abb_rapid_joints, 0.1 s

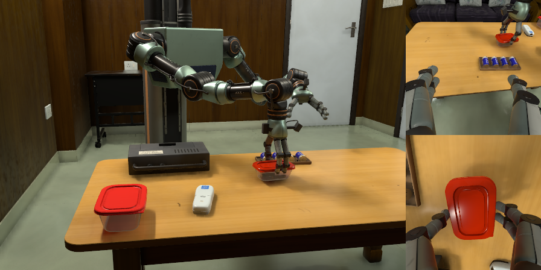R joints 60 -12 37 -6 -98 35, 670 -119 50, 0 0 -100, 90 -44 0, 80, tips 0 -51 146, 12 46 147, -12 46 147. L joints 2 42 121 64 -60 71, 540 236 146, 64 -53 -56, -64 -77 0, 126, tips 0 73 146, 12 -72 147, -12 -72 147. Torso joints 304. Base. Camera 1365 -997 420, -74 62 -24, 64 77 0
T_ROB_R: MoveAbsJ [59.8,-11.6,37.3,-6.0,-97.6,35.3], vmax, fine, tool0;
T_ROB_R: g_MoveTo 79.6;
T_ROB_R: Set_thumb [0.0,-50.7,145.6];
T_ROB_R: Set_index [11.5,46.0,146.6];
T_ROB_R: Set_middle [-11.5,46.1,146.6];
T_ROB_L: MoveAbsJ [1.5,41.7,121.0,63.8,-60.2,71.2], vmax, fine, tool0;
T_ROB_L: g_MoveTo 126.1;
T_ROB_L: Set_thumb [0.0,73.4,145.8];
T_ROB_L: Set_index [11.5,-72.0,146.9];
T_ROB_L: Set_middle [-11.5,-72.0,146.9];
Set_torso [304.1];
Set_base [0.0,0.0,0.0];

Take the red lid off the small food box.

T_ROB_R: MoveAbsJ [59.8,-12.5,39.6,-6.2,-99.7,27.9], vmax, fine, tool0;
T_ROB_R: g_MoveTo 65.2;
T_ROB_R: Set_thumb [0.0,-30.9,144.4];
T_ROB_R: Set_index [11.5,31.3,145.5];
T_ROB_R: Set_middle [-11.5,31.4,145.5];
T_ROB_L: g_MoveTo 107.2;
T_ROB_L: Set_thumb [0.0,63.1,145.5];
T_ROB_L: Set_index [11.5,-61.0,146.9];
T_ROB_L: Set_middle [-11.5,-61.0,146.9];
